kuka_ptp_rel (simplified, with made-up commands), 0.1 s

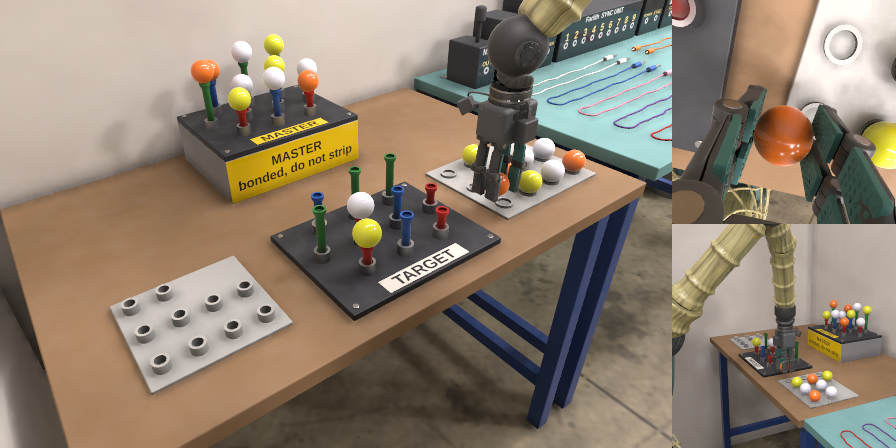R joints 154 31 7 131 -57 -37 60, 548 -299 56, 0 0 -100, -29 -96 0, 40. Torso joints 508. Camera 257 476 514, 54 -63 -56, -78 -63 -4

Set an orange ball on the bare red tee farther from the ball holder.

PTP_REL {A1 -0.22, A2 -1.30, A3 2.35, A4 -0.54, A5 1.82, A6 -0.82, A7 0.74}
GRIP(31.7)
SET_torso({t1 -1.0})
